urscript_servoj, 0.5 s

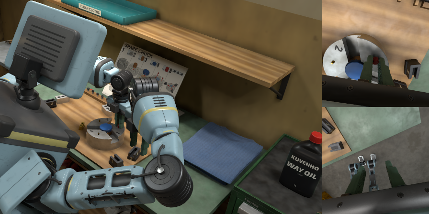R joints 155 52 -91 119 -59 102 -110, 390 -224 231, 0 0 -100, 1 -100 0, 45. L joints 135 24 -98 92 102 -88 76, 531 89 90, 0 0 -100, 17 -99 0, 13. Torso joints 352. Base. Camera -166 -898 893, 59 63 -50, 77 -63 11
servoj([2.6990, 0.9009, -1.5845, 2.0703, -1.0278, 1.7843, -1.9265]) # right
rq_move(151) # right
servoj([2.3485, 0.4169, -1.7042, 1.5994, 1.7879, -1.5284, 1.3348]) # left
rq_move(225) # left
set_torso([0.352])
set_base([0.000, 0.000, 0.0000])

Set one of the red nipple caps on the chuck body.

servoj([2.3471, 0.4172, -1.7046, 1.5997, 1.7867, -1.5274, 1.3351]) # left
rq_move(200) # left
